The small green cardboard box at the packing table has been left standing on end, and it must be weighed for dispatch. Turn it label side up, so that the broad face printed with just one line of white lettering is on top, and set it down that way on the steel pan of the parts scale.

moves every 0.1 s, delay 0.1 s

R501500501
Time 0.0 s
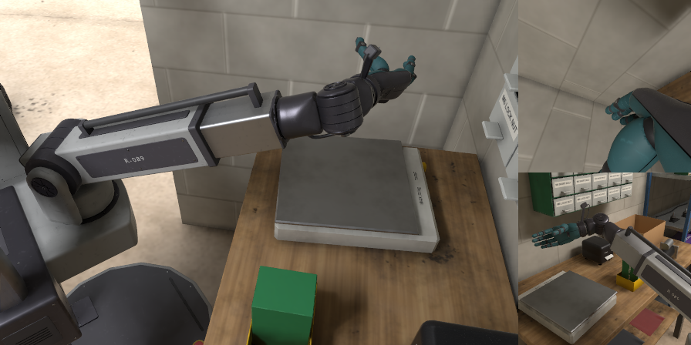C545 R562611443504492600593536499093t515490622i521603619m504605623r487605619l472601598e510617399

Rt500498500i500502499
Rt500491498i500510495m500506497r500503499
Rt500482493i500518489m500516491r500511494l499506496
Rt500478486i500521485m500522485r500519488l498513490
Rt499483487i500517485m500520484r500522483l497519482
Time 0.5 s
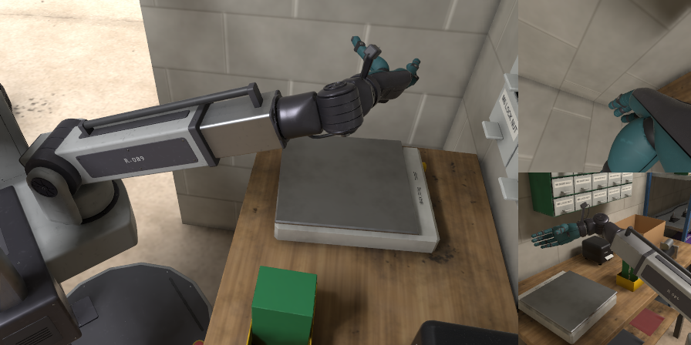C545 R562611443504492600593536499093t515477618i521617612m504616617r487613616l471605596e510617399

Rt499491491i500510490m500511489r500513488l497516482
Rt500496495m500505494r500505495
Rt501498497i500501498r500504496
hold
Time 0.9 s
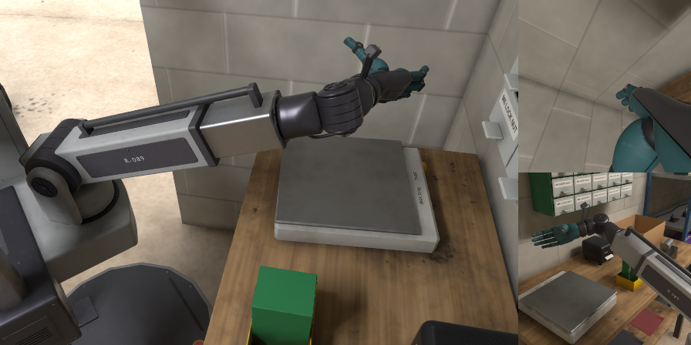C545 R562611443504492600593536499093t514463606i521631599m504631603r487629602l468624577e510617399

R501503501
R501509501e500509500
R500517501e499517499
R500523501e499523499
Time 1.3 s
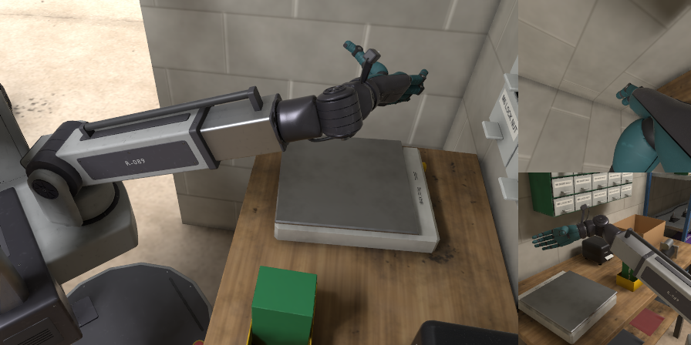C545 R562614443504492600593536499093t515463605i521630599m504632603r487633599l468624577e510619399

R501526501e500525500
R501525501e500524500
R501519501e500519500
R501519500e500519500
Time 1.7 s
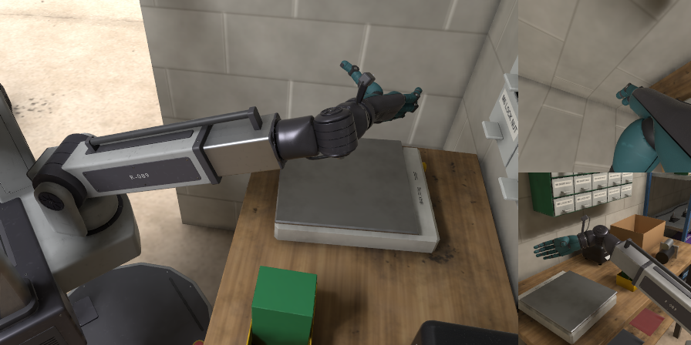C545 R562625443504492600593536499093t515463605i521630599m504632603r487633599l468624577e510629399

R501519501e500519500
R501513501e500513501
hold
hold
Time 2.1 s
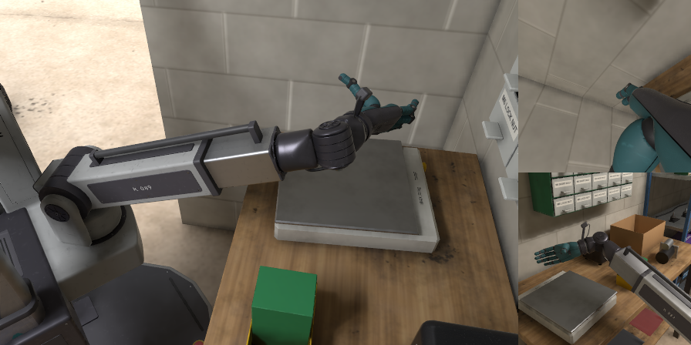C545 R562631443504492600593536499093t515463605i521630599m504632603r487633599l468624577e510637399

hold
hold
hold
R493503492496499500500t500502501i500498502m500498502r500496503l501498503
R486506483492498501500t500503502i500499501m500499501
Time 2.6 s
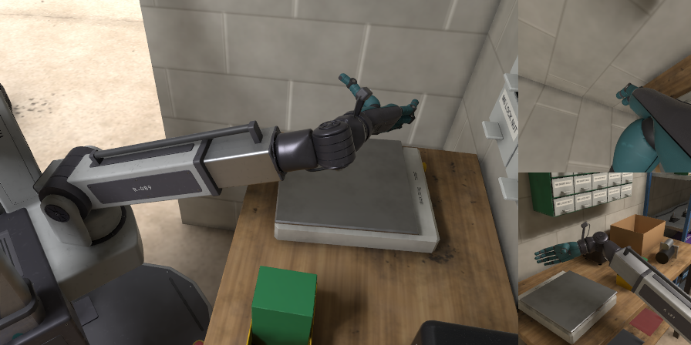C545 R562631443504492600593536499093t515463605i521630599m504632603r487633599l468624577e510637399

R484508481487498501500t500513509i499494504m500496502r500497503l501498503
R486509483484497501500t500502501i500498502m500498502
R486508484483497501500t500508505i500496503m500497502
R486508483482497501500t500495496i500501500m500500501
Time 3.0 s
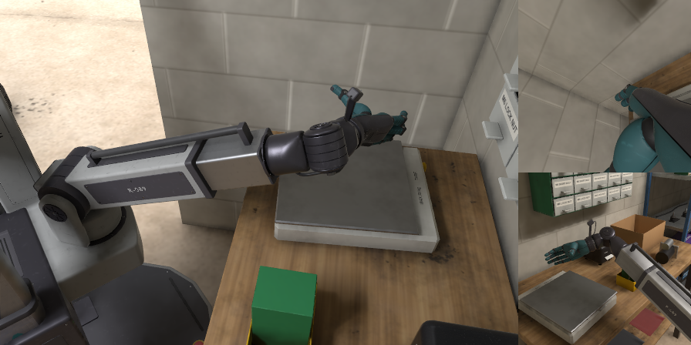C545 R555635435501510600593537495093t515471611i521626602m504629605r487629603l469622580e506633393

R486508482482496501500m500500501
R486508482482496501500
R486507481482496501500
R485507481482496501500
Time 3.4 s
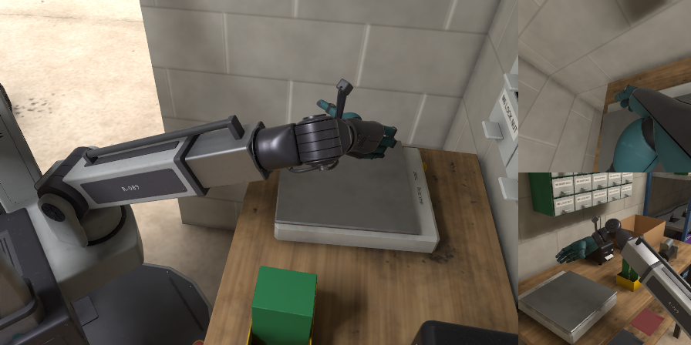C545 R548639426496536593593537490093t515467607i521627602m504628606r487629603l469622580e502625389

R485506480482496501500
R485506479482496501500
R486505478482496501500
R486505478482496501500
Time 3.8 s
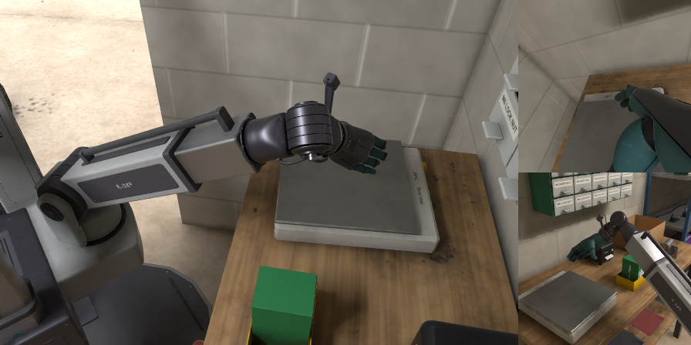C545 R541643416491559580593535485093t515466607i521627602m504628607r487629603l469622580e498619386

R486505478482497501500
R486505478482497501500
R487504478482496501500
R487504477482496502500
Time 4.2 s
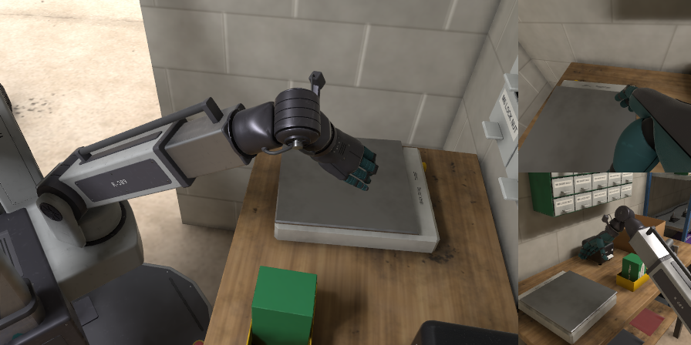C545 R534646405487578562593531480093t515466607i521627602m504628607r487629603l469622580e494613385

R487504477481496502500
R488504477481497501500
R489503477482497501500
R489503477482496501500
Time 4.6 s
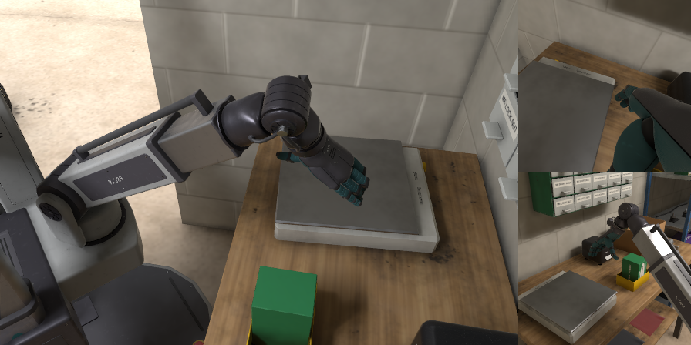C545 R527648394483591538593527477093t515466607i521627602m504628607r487629603l469622580e490610386

R489503477482496501500
R490503478482496501500
R491503478481497502500
R491503478481497502500
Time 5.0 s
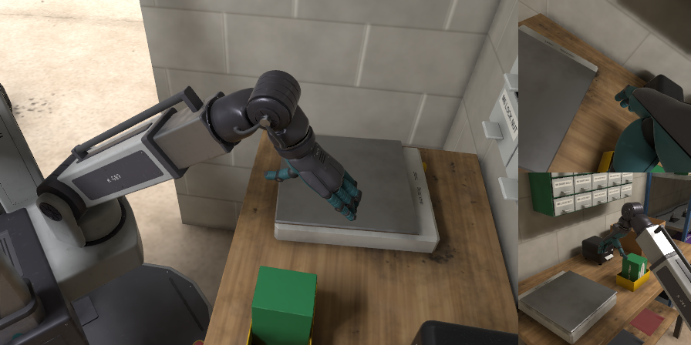C545 R522649382480597512594522475093t515466607i521627602m504628607r487629603l469622580e486609387

R492503478482496501500
R493504479482496501500
R494504480482497501500
R495504480481497501500
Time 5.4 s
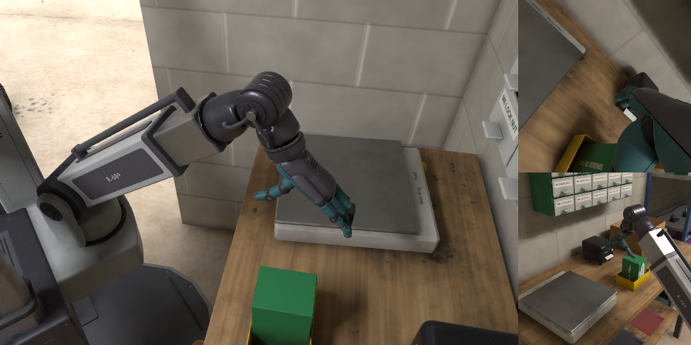C545 R518650371478596485595518474093t515466607i521627602m504628607r487629603l469622580e483611390

R495505481482497501500
R496506482483497501500
R497508483486497501500
R498511486490498501500
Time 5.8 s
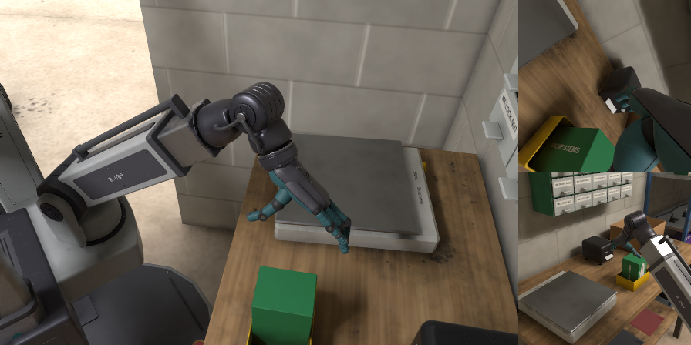C545 R515652361478589459596512475093t515466607i521627602m504628607r487629603l469622580e480617392

R499508492494499500500
hold
hold
hold
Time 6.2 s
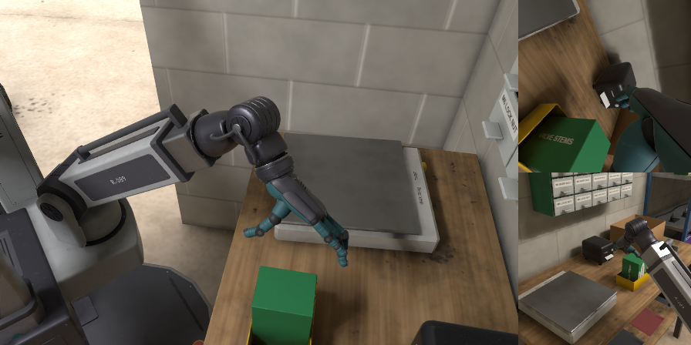C545 R514655356478584450596510475093t515466607i521627602m504628607r487629603l469622580e478622392

hold
hold
R502500502
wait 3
R495507496
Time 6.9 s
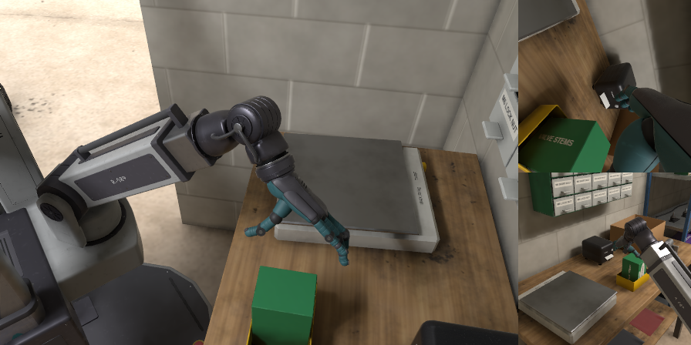C545 R514655357478584450596510475093t515466607i521627602m504628607r487629603l469622580e479622393

R490514491
R491519488
R494521486
R497521487
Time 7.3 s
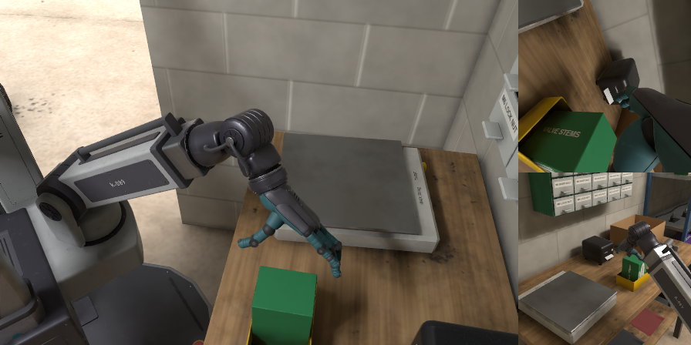C545 R511660353478584451596510476093t515466607i521627602m504628607r487629603l469622580e476626390

R498519489500499500500
R499515492
R499511494t500502502i500498502m500498502r500497502l501498502
R501506497t500506504i500495505m500494505r500494505l502496505
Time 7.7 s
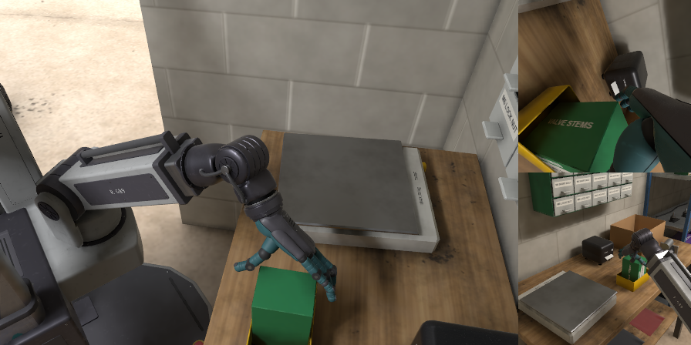C545 R510669348479584451597511476093t515466607i521627602m504628607r487629603l469622580e474633386

Rt500507507i500492507m500491507r500491507l502493508
R503500501t500511508i500490508m500490508r500490508l502492509
R503500501t500506506i500489508m500490508r500489508l501491509
R503500500t501498499i500489507m500489507r500489507l501490508
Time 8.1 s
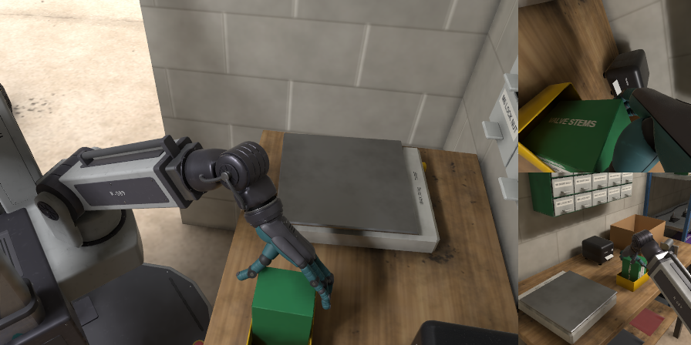C545 R510670347479584450597510476093t515473613i521619610m504619614r487620610l471614588e474635385

R503500500t501495494i501500499m500489506r500489506l500490507
R503501500m500489504r500489504l500491506
Rt500499497m500489502r500489502l500492505
Rt500500499i500501499m500489500r500503499l500493504
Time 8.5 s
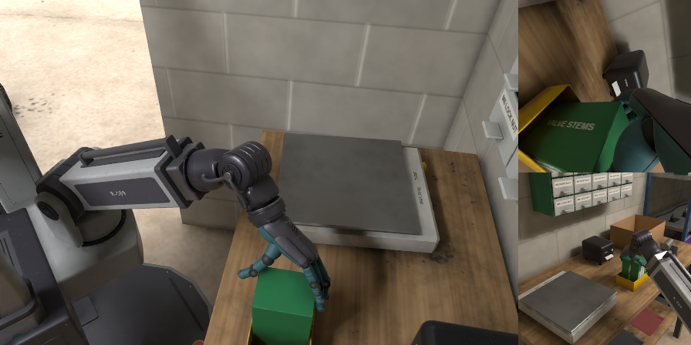C545 R511670347479584450597510476093t515468609i521615612m504606622r487607618l472602598e475635385

Rt500507505i500496502m500497501r500501501l500502499
R501500500t501522513i499488505m500493502
Rt502537517i499480507m500486502r500495502
Rt503540512i499480505m500483501r501491503
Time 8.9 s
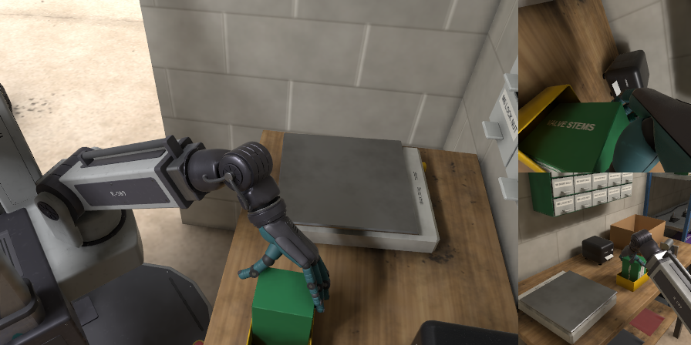C545 R511670347479584450597511477093t515471613i521612613m504603623r487608618l472600599e475635385

Rt503535507i500483504m501472498r501488503
Rt503538505i500479506m501471498r501488503l500497502
Rt502540502l500495503
R500502501i500480505r500491502l501493503
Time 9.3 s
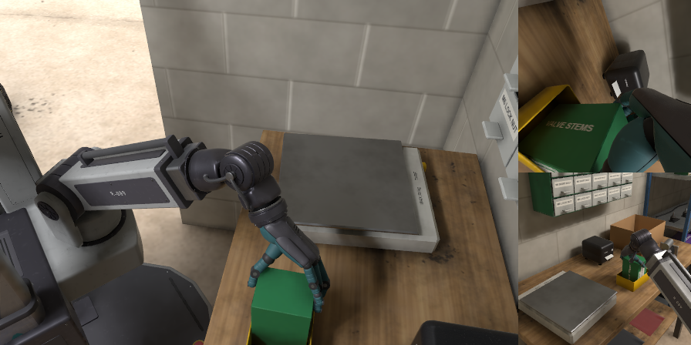C545 R511670346478584451597511477093t515486621i521600618m504599623r488602620l472601599e476634384

Rt501540502i500480503m501476498r500494501
Ri500479503l500498501
hold
hold
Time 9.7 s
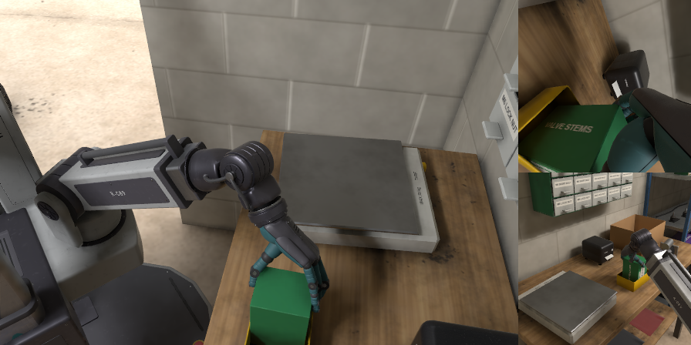C545 R511670347478585451597511476093t515489621i520599619m504597623r487599621l472594602e476634384

R500494501t500536502m501475498r500493501
R500485501
R500474501
R500464502
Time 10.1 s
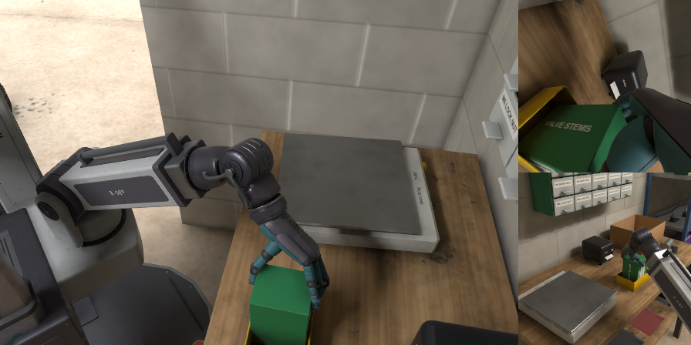C545 R511667347479584451597511476093t518489621i521599619m504597624r487597621l472595602e475632384

R501462502
R501466501
R501479501t496536501i500479503m501474497r500493501
hold
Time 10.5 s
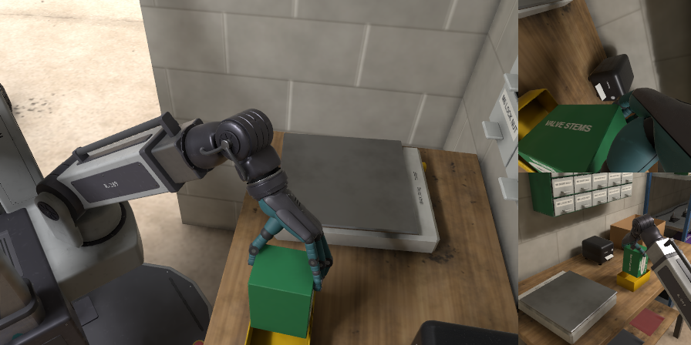C545 R511652347479584451597510476093t518489621i521599619m504597624r487597621l472594602e476619384

hold
hold
R507490514504501499500t495536502r501493501
R513482526508501498500
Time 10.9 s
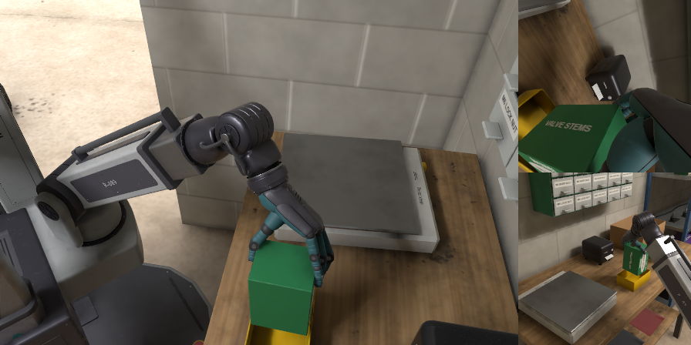C545 R511651347479584451597510476093t518489621i521599619m504597623r487597621l472594602e476618384

R516482530513500497500
R516485528517501496500
R516487527518501496500
R516490528518501496500
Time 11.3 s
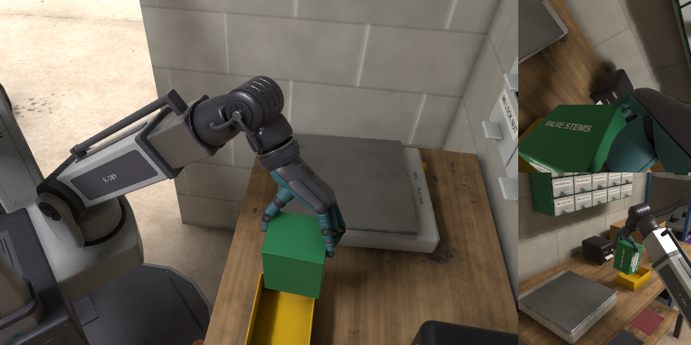C545 R517645359482593467597510477093t518489621i521599619m504597623r488597621l472594602e481609386

R516492530518501496500
R517494531519501495500
R517495531519501495500
R516497530519501496500
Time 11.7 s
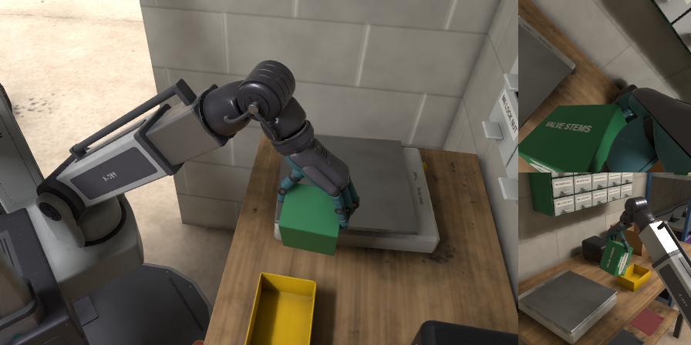C545 R525642372488599494597510478093t517489621i521599619m504597623r488597621l472594602e485604386

R517500530519501495500
R517502530519501495500
R516503529519501495500
R515504527519501495500
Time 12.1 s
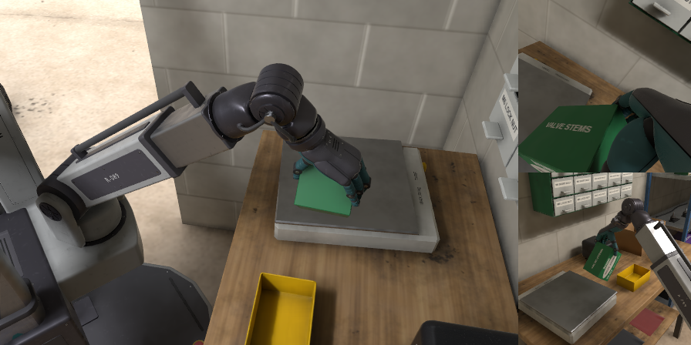C545 R532642386495598521597509480093t516489621i521599619m504597623r488597621l472594602e488606385

R514507526519501496500
R513509524520501496500
R512510522520501495500
R511511520519502495500t497537501i500480503m502474498r500491501
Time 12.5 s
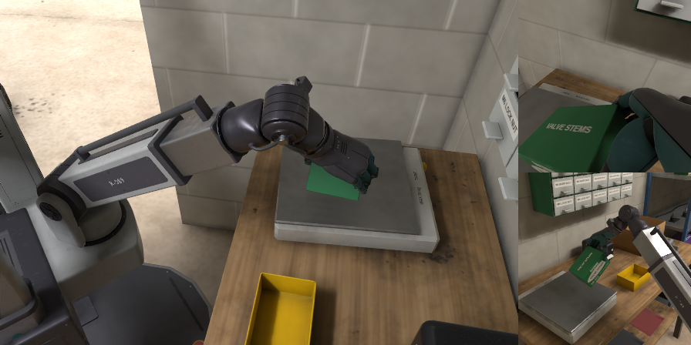C545 R538645398501588547598509481093t516489621i521599619m503597623r488597621l472594602e491614385

R510512518519502495500
R509513516520501495500
R507515513520501495500
R506517511519502496500
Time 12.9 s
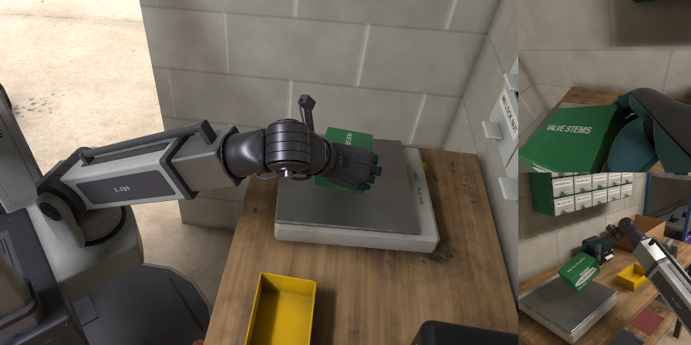C545 R543650407508572569598507481093t514489621i522599619m503597624r487598620l472594602e491627383

R505518509518501496500
R505518509517501496500t500537502r501489502
R505520508513501497500
R504520507509501498500
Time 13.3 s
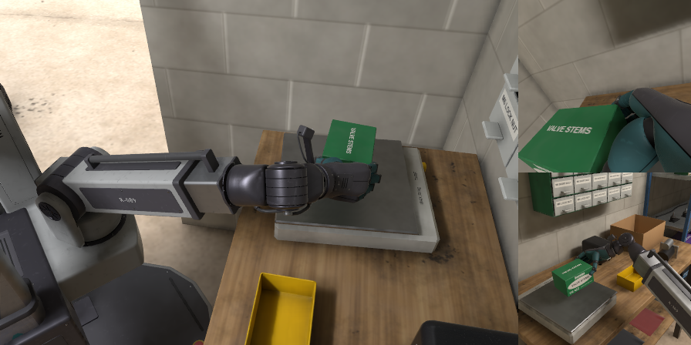C545 R545658412513550585598505482093t514489621i522599619m503597624r487598620l472594602e490643382

R502512505505501499500
hold
Rr500490502
hold
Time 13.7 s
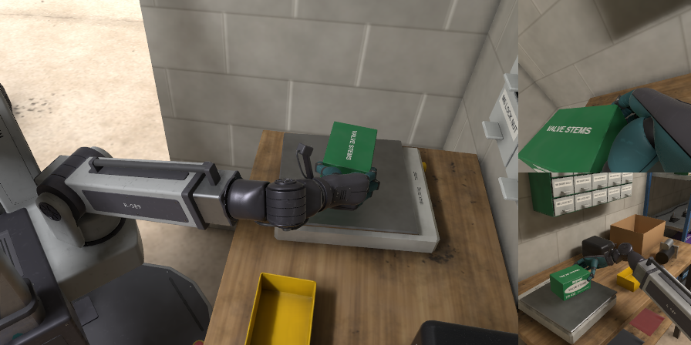C545 R546663414515543589598505481093t514489621i522599619m503597624r488598621l472594602e490650383

R501501501
R501506501500500499500t501537502
R500511501499500499500
R500512501499500499500
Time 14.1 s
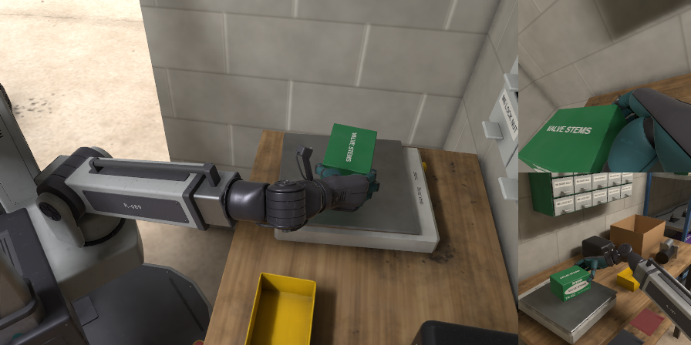C545 R546665414515544588598504481093t514489621i522599619m503597624r487598621l472594602e489651383

R500511501
R500508501500500500500
R501506501
R501503500500500500500
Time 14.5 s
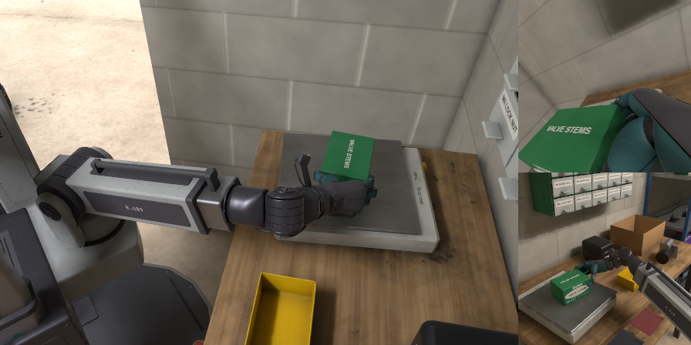C545 R546669414516545588598503481093t514489621i522599620m503597624r488598621l472594602e489655383

R501503500t501537502i498479503m501475498r500491501
hold
hold
R501503501t503532503i498484502m501481499r500493501
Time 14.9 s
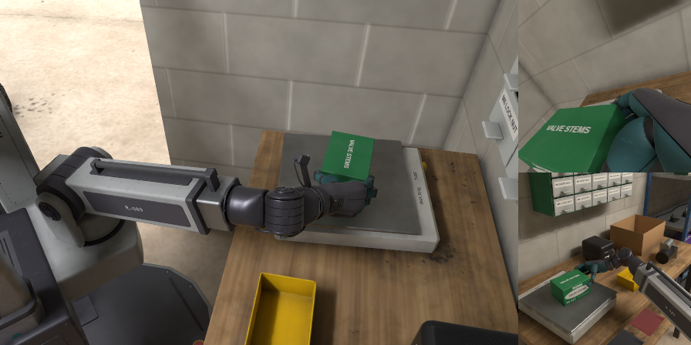C545 R546670414516546588598502481093t516488621i522599620m504597624r488597620l472594602e489655383

Rt499509502i499495501m501494500r500498501
Rt499500500i500501500m500501500r500501500
Rt499499499l500501500
Ri500499500r500500501
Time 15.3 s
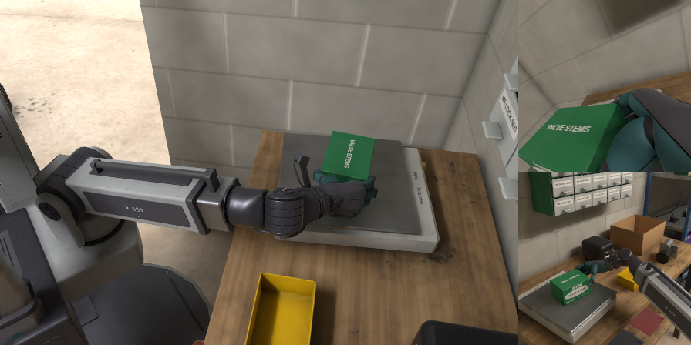C545 R546670414516545588598502481093t517487620i523602619m504599623r488599620l472595602e489656383

R501502501500500501500t499500499i500499499m500500501l500502499
Rt498500499r500500501
R499501501t501496498i499505497m500505499r500505498l500504498
R497501502t502491496i499512494m500514494r499514493l500508495
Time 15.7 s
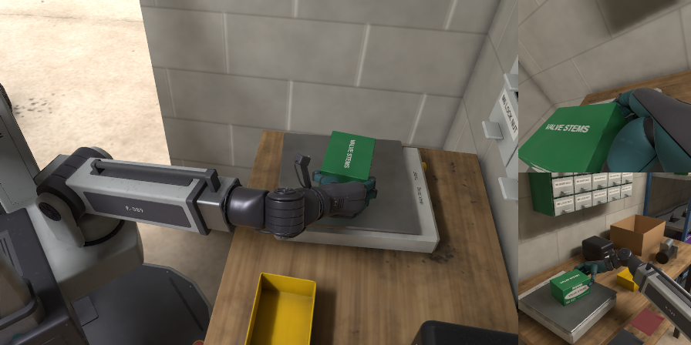C545 R546670414516545588598503481093t517485619i523602618m504600624r488602621l472596601e489656383

R497500502t498488495i499516491m500516491r499518490l500514491
R497499500t496489493i499516491m500514491r500515490l500515489
R496495493t497494495i499510494m500511492r500507494
R495490486t501498497i500504498r500504496l499505495
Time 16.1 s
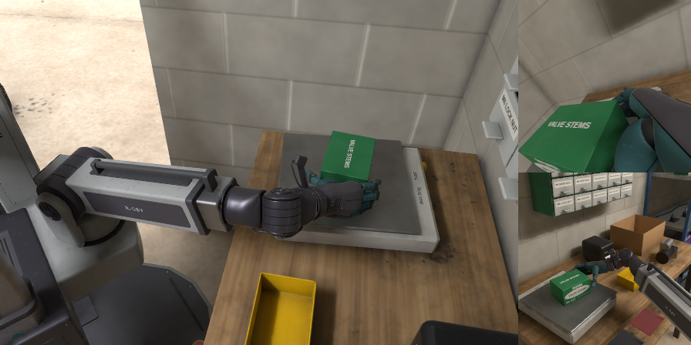C545 R545670414516545588598503481093t512473614i522620608m504618614r488620610l472612591e488656384

R494481479t504500498i500499500l499504496
R493471474t501501500i500499501r500502499
R493463475
R494458479
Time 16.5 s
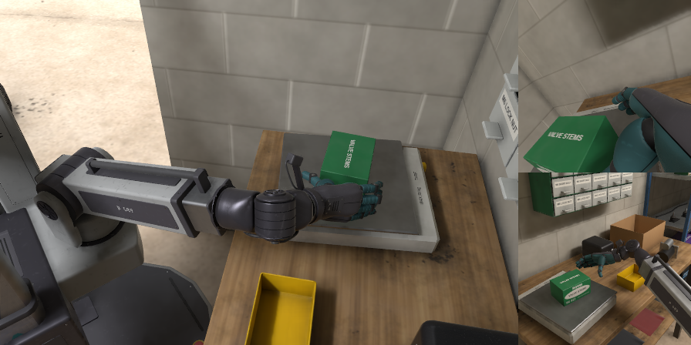C545 R541660403516545588598503481093t515472611i521621607m504623611r488623607l471617586e486649376

R496460485
R498468491
R499482497
hold
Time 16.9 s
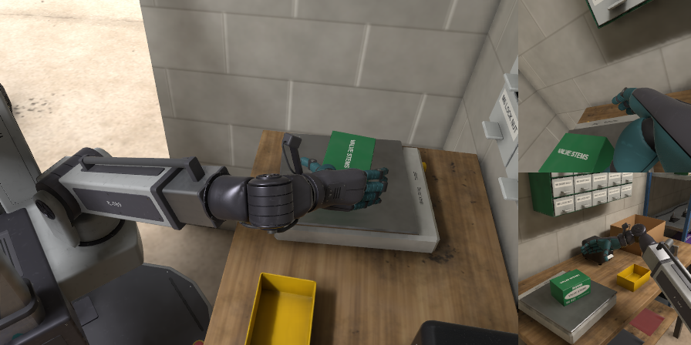C545 R539644397516546588598503481093t515472611i521621608m504623611r488623607l471617586e485635369

hold
hold
R501500501
hold
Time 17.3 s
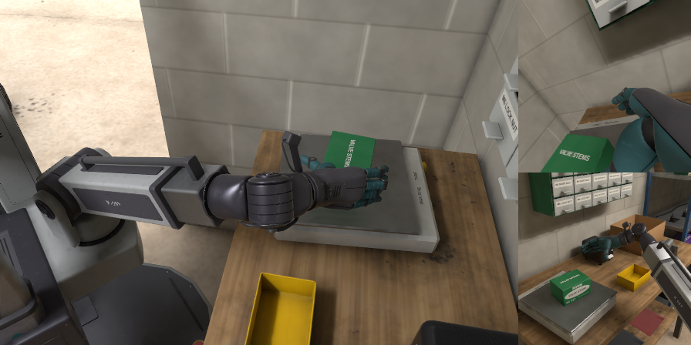C545 R539644397516545588598503481093t515472611i521621608m504623611r488623607l471617586e485634369

hold
hold
hold
hold
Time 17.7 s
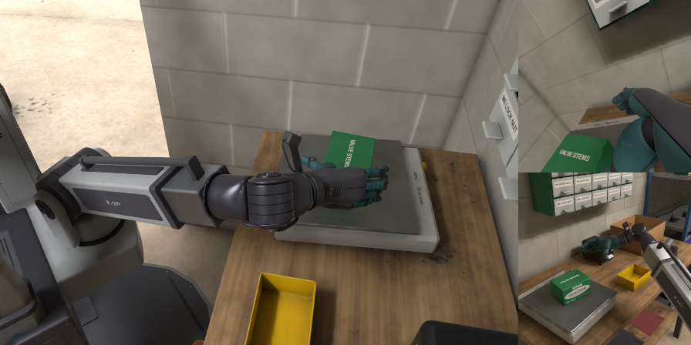C545 R539644397516545588598503481093t515472611i521621608m504623611r488623607l471617586e485634369

hold
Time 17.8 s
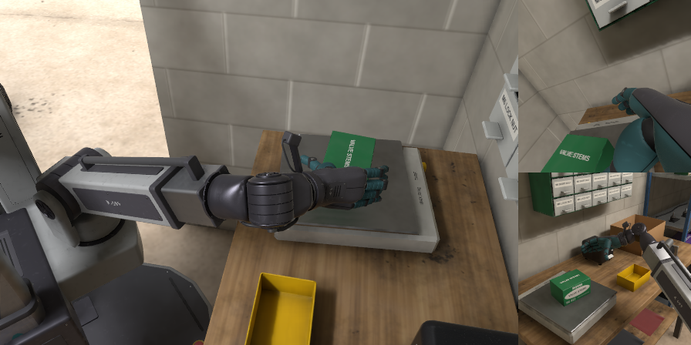C545 R539644397516545588598503481093t515472611i521621608m504623611r488623607l471617586e485634369

hold
hold
hold
hold
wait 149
done
